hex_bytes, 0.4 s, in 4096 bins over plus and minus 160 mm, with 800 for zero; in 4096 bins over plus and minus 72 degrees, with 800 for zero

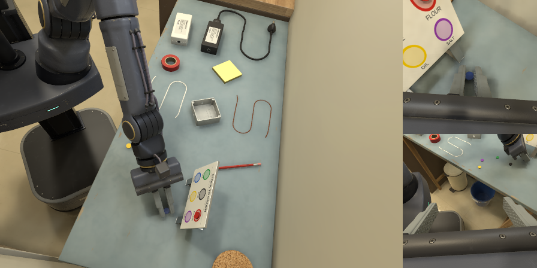R -391 454 227, 67 64 38, 49 1 -87, 110. L -15 640 146, 27 71 -65, -93 0 -38, 14. Camera 656, 10 86 49, 99 -11 0

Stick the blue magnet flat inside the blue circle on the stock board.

80080080180080080000093C7B160C778771A0BE70
